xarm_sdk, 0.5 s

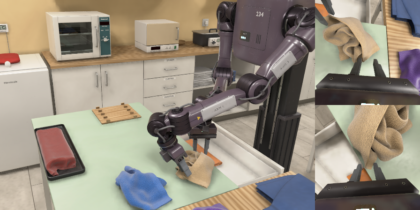R 371 39 827, 0 0 -100, 92 -38 0, 35. L 525 166 855, -44 21 -87, 10 98 19, 35. Base. Camera 1042 944 1482, -42 -82 -38, -89 45 2
right.set_servo_cartesian([371.0, 39.4, 826.6, -180.0, -0.1, 67.5])
right.set_gripper_position(274)
left.set_servo_cartesian([524.7, 166.0, 854.9, 167.9, -27.0, 179.9])
left.set_gripper_position(269)
base.move(0.0, 0.0, 0.0)

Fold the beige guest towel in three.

right.set_servo_cartesian([370.5, 38.3, 827.9, -180.0, 0.0, 67.5])
left.set_servo_cartesian([522.6, 164.8, 856.3, 167.9, -27.0, 179.9])
